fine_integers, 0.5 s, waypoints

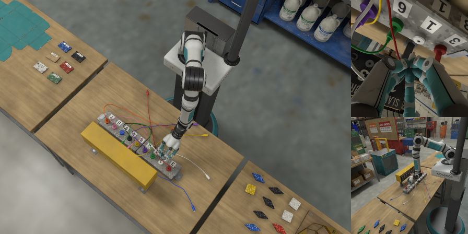R 518 178 140, 71 -4 -71, 33 90 28, 8, tips 0 -12 147, 12 -4 147, 8 9 147, -6 10 146, -11 -4 147. Base. Camera 1022 525 1965, -37 -22 -90, -61 79 6
51804,17776,13953,5469,22996,1756,796,0,-1226,14663,1224,-411,14749,764,950,14712,-631,960,14640,-1143,-374,14679,0,0,0

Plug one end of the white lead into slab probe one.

52236,17901,12130,5430,23037,1640,753,0,-1193,14687,1114,-361,14702,720,918,14690,-642,-1013,13645,-273,1148,13888,5,-7,0
